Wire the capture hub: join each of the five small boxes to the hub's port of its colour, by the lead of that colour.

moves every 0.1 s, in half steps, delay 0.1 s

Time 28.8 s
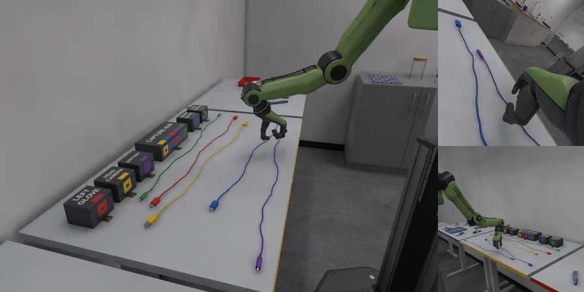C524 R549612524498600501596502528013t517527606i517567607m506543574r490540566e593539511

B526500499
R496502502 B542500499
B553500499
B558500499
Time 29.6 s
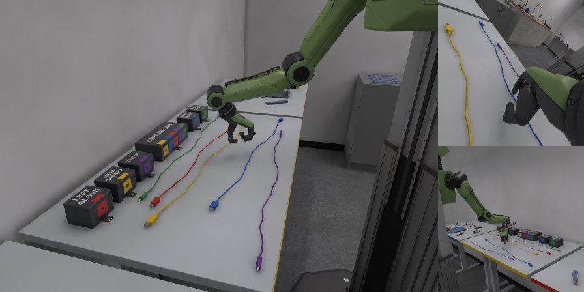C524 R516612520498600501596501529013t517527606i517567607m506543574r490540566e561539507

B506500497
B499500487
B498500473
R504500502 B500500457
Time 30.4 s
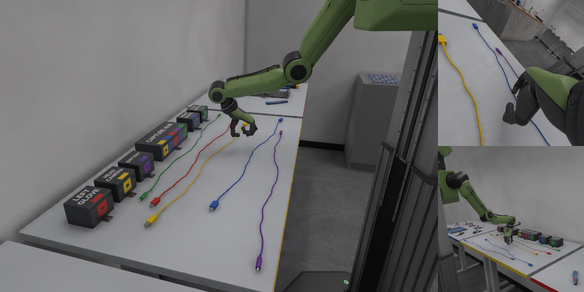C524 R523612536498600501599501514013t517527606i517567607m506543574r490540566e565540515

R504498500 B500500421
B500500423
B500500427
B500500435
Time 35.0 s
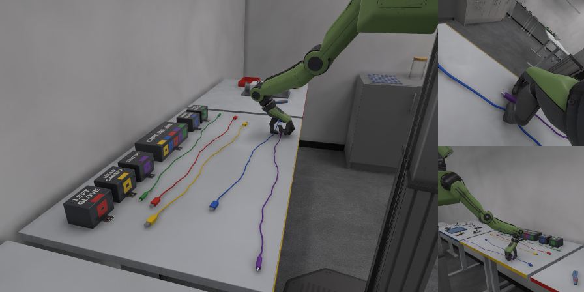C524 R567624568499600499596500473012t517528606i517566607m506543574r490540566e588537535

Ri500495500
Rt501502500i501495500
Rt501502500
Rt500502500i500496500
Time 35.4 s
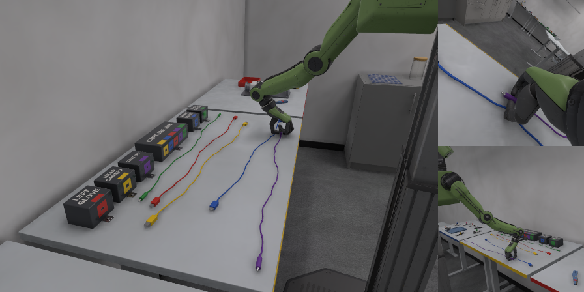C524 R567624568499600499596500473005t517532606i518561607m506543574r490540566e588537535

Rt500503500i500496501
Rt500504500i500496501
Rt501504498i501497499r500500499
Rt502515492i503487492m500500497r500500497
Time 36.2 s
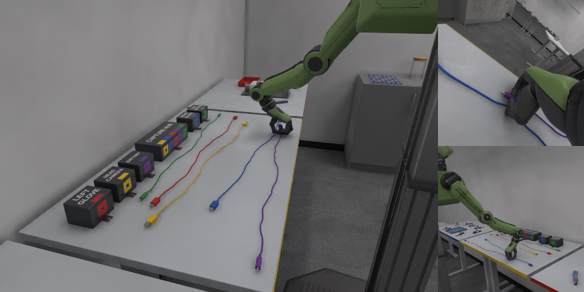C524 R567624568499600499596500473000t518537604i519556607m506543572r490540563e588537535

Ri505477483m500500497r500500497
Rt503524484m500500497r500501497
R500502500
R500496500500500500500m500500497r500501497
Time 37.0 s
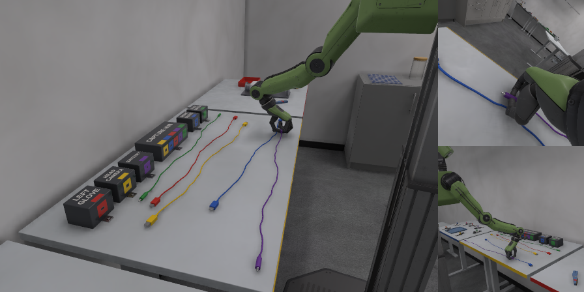C524 R567621568499600499596500474000t517538605i519557608m506544565r490542557e591539533

R501460506501476512500i506476482m500501499r500501499
R503460506500470516500
R505458507502468516500
R506456503504468517500
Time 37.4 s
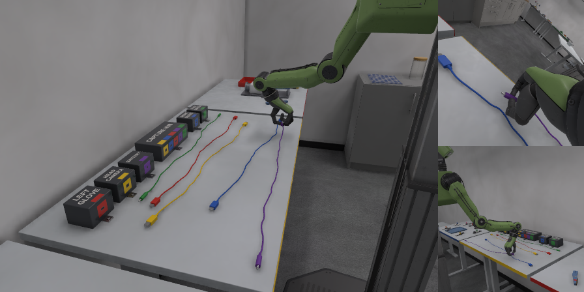C524 R567613569491600499599508489000t517538605i518557608m506544563r490543556e602544531

R506454501504468517500
R506452499504466515500
R506450497506466515500
R507448493506466515500
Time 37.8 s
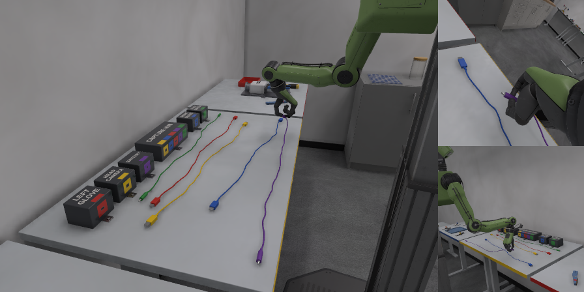C524 R568603570480598499597520512000t517538605i518557608m506545563r490543555e614546528

R507450491507468513500
R505458490507474511500
R503468490505480507500
R502482496
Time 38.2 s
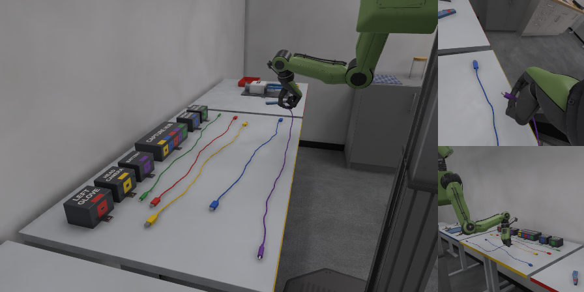C524 R569593568472596498590527535000t517538605i518557608m506545563r490543555e625547527

R500494498
R498500500500500500500
hold
hold
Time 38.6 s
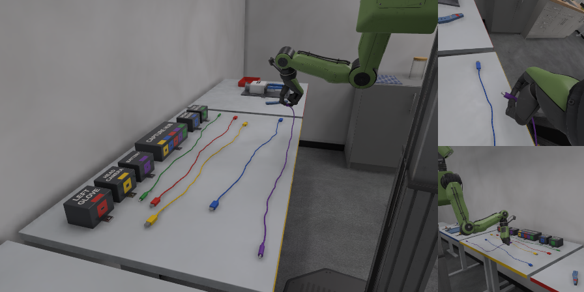C524 R569591567471596498588528539000t517538605i518557608m506545563r490543555e627547527

hold
B501500505
B503500515
B505500528
B507500540
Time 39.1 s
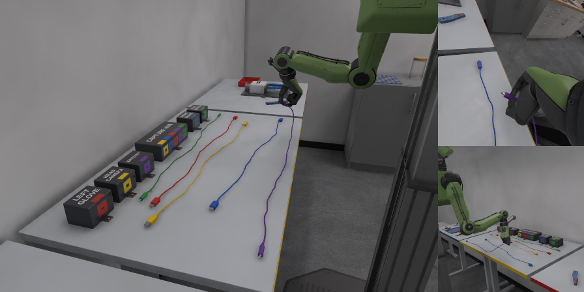C524 R567591567470595498587528540000t517538605i518557608m506545563r490543555e625547527

R496500500 B508500550
B510501559
R498500498 B512501567
B513501573
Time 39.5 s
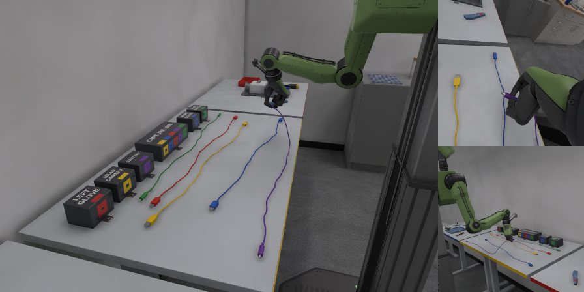C524 R549591560471595493581528552000t517538605i518557608m506545563r490543555e612547529

B513501578
R498500500 B514501581
B515501583
B515501582
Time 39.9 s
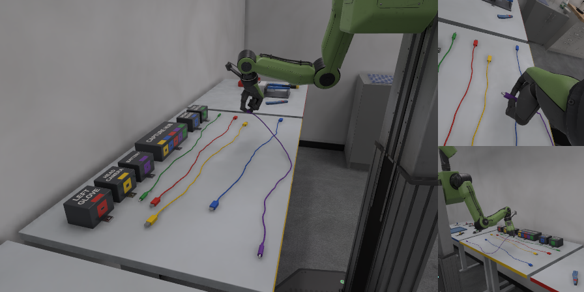C524 R522591544473595487567528568000t517538605i518557608m506545563r490543555e590547527

B514501581
B513501577
B512501572
B511501565
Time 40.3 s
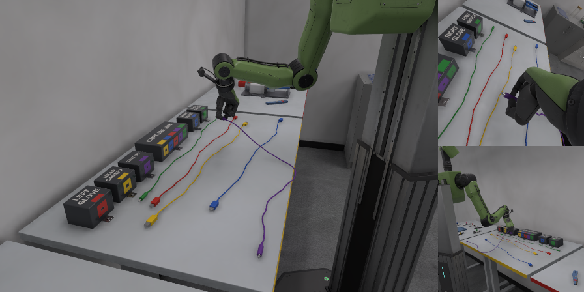C524 R497591521477596481550528582000t517538605i518557608m506545563r490543555e568547521

B510501557
B509501547
R502500500 B507501536
B504500525
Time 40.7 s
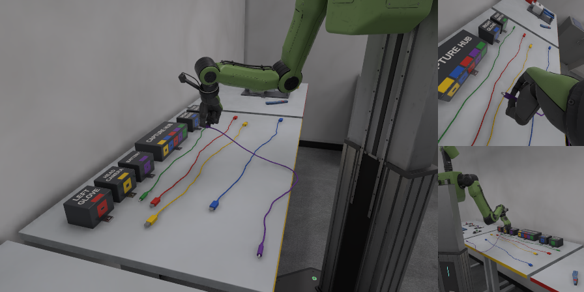C524 R484591501480596478535528589000t517538605i518557608m506545563r490543555e553547513

B502500513
hold
hold
R500500500
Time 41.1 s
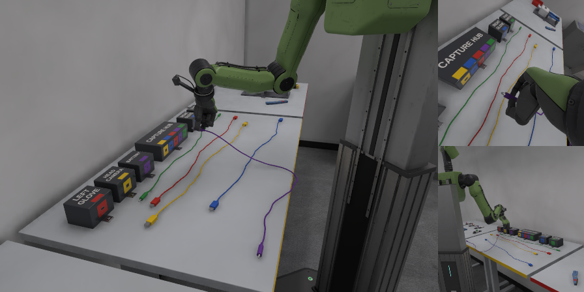C524 R481591496481596477531528591000t517538605i518557608m506545563r490543555e549547510

hold
hold
R500504500
R500514500e500516500
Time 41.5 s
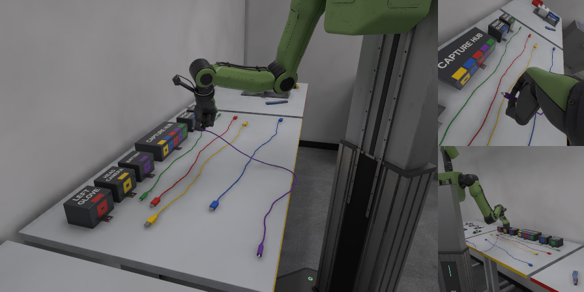C524 R481591496481596477531528591000t517538605i518557608m506545563r490543555e550547511

R500532500e500534500
R500546498e500546500
R500554498e502546498
R500556498e502546498
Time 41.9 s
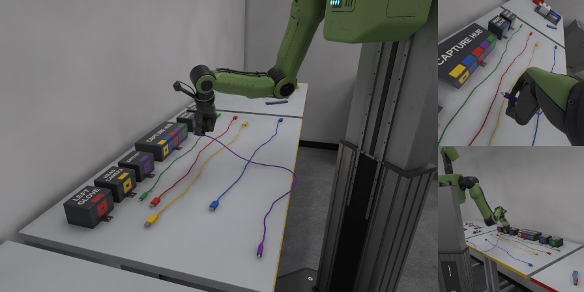C524 R481597496481595477531528591000t517538605i518557608m506545563r490543555e550553511

R502550500e500546500
R500546500e500546500
R500544500e500546500
R500538498e498544500
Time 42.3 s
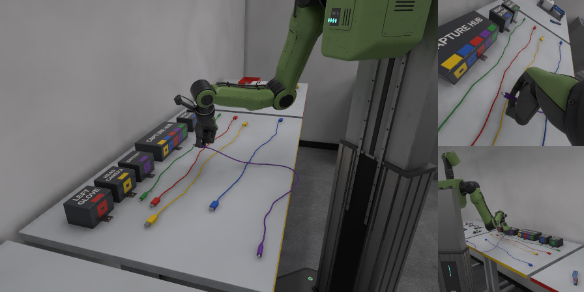C524 R481608496481595477531528591000t517538605i518557608m506545563r490543555e550562511

R500524498e498536502
hold
hold
hold
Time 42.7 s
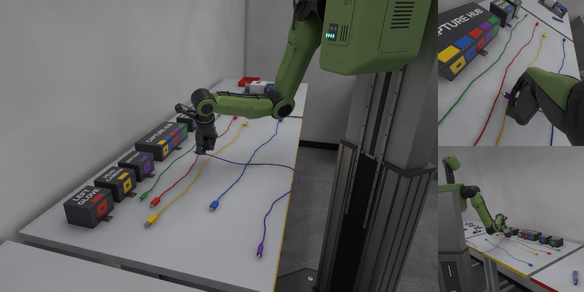C524 R481613496481596477531528591000t517538605i518557608m506545563r490543555e550570511

hold
hold
R495498513504500500500
R487494529506500499500
R477490546510500499500
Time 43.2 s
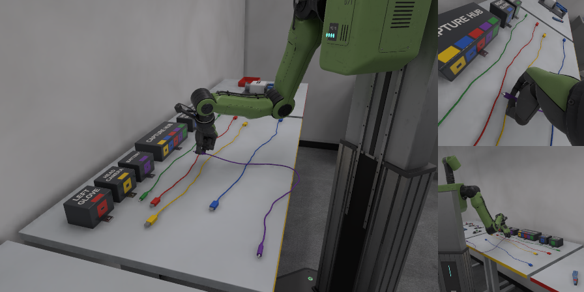C524 R480613497481596478531527591000t517538605i518557608m506545563r490543555e549569511

R471488559514500500500
R468486573516500498500
R467486581519500496500
R471490585519502494500
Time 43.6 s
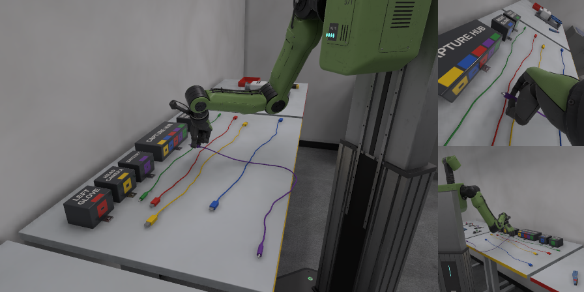C524 R475611508482598487531518593000t517538605i518557608m506545563r490543555e544566517

R476498588517504492500
R482510589515506490500
R488522587513506487500
R492528572509506489500
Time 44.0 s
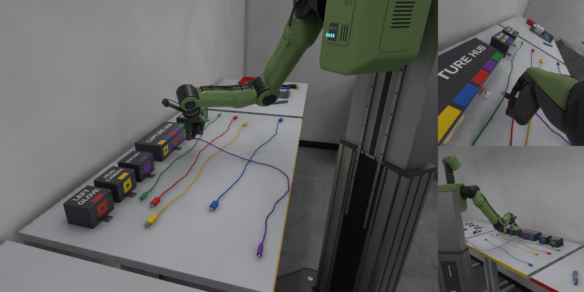C524 R470611527488599499534505594000t517538605i518557608m506545563r490543555e538561523

R494526556507504493500
R492522533502502496500
R490514519
R491508509
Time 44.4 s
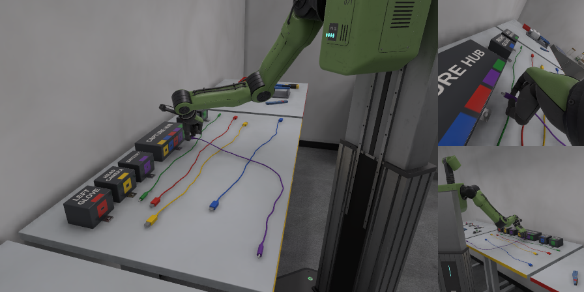C524 R468616539495600504537499593000t517538605i518557608m506545563r490543555e534559525

R495502506
R496500502500500500500
hold
hold
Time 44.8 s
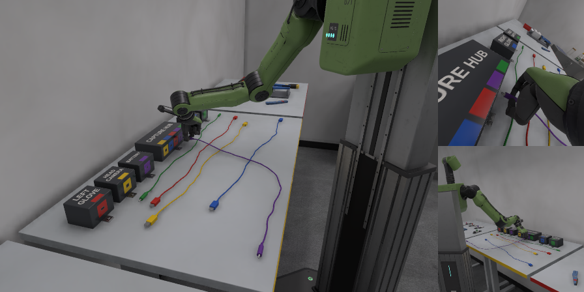C524 R467617540495600503537499593000t517538605i518557608m506545563r490543555e533558524

hold
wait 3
R498498500
R494498501
R490498503
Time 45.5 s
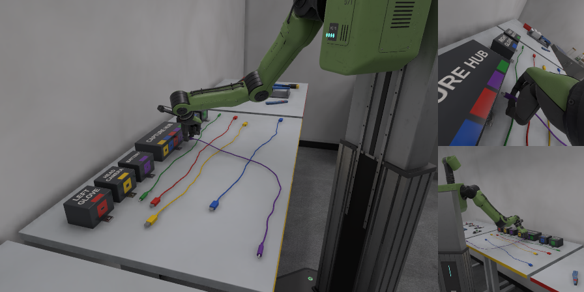C524 R467617540495600503537499593000t517538605i518557608m506545563r490543555e533558524

R490500503500500500500
R492500503
R494500503500500500500
R492498503
